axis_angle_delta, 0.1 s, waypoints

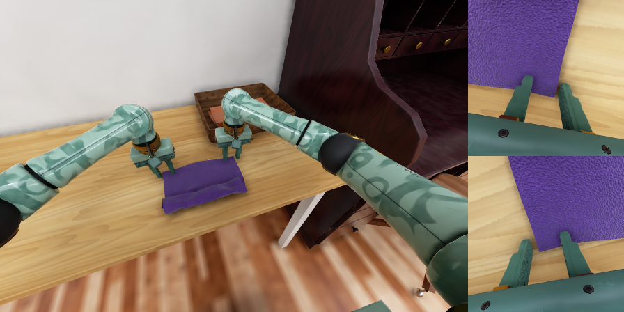R 622 -117 795, 0 7 -100, -6 100 7, 37. L 607 115 795, 1 -7 -100, -6 100 -7, 34. Base. Head -14 46. Camera 206 -20 1239, 68 -17 -72, -25 -97 0

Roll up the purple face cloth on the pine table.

right position: 0.0 0.2 0.0; rotation: 0.23 0.39 -0.89 0.4; gripper: 3.0
left position: 0.0 0.0 -0.2; rotation: 0.50 0.43 0.76 0.6; gripper: 2.7
base: 0.0 0.0 0.0
head: 0.1 0.0
